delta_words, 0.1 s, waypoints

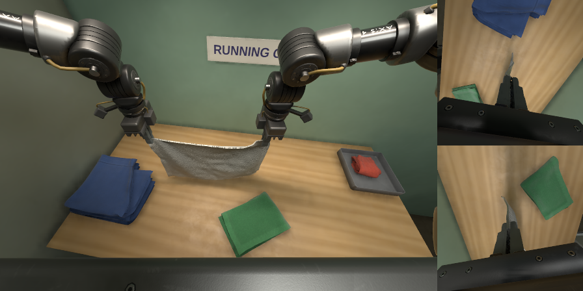R 160 423 353, -1 100 0, 0 0 -100, 3. L -234 409 353, 0 100 0, 0 0 100, 4. Base. Head 0 52. Camera 1575, 0 78 62, 100 0 0

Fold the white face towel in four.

R right 3 down 12 away 2 tipaway 0 open 1 L right 1 down 9 away 3 tipaway 0 open 2 B500500499 E500499
